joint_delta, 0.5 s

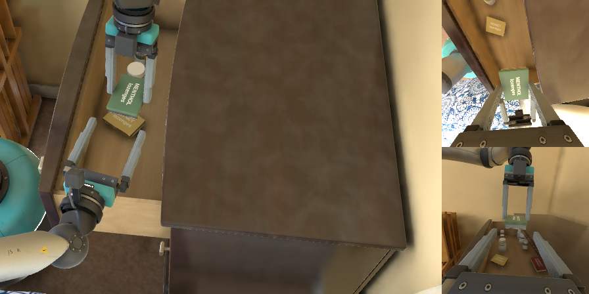R joints 55 58 -93 88 10 52 -132, 400 -74 274, 17 98 0, 98 -17 -2, 80. L joints 96 28 -100 95 104 -70 -37, 413 0 300, -5 -26 -97, 98 -18 0, 57. Torso joints 123. Camera 555 -644 1112, 3 56 -83, 99 7 9

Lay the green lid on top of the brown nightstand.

R511445497508514437492494 L498500499500499502500490 T502
